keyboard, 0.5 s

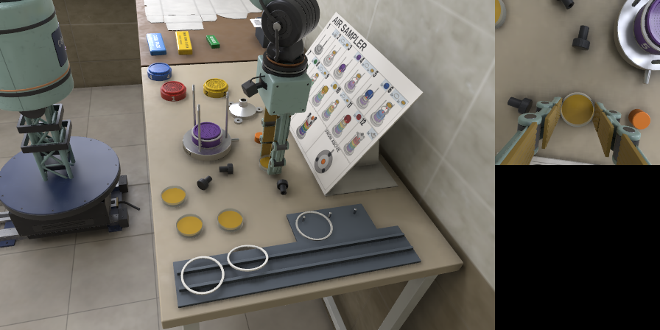R 98 603 714, 0 100 0, -24 0 97, 54. Base. Camera 632, 4 66 75, 100 -7 0

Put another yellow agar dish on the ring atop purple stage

> a2 r42 w1 x3
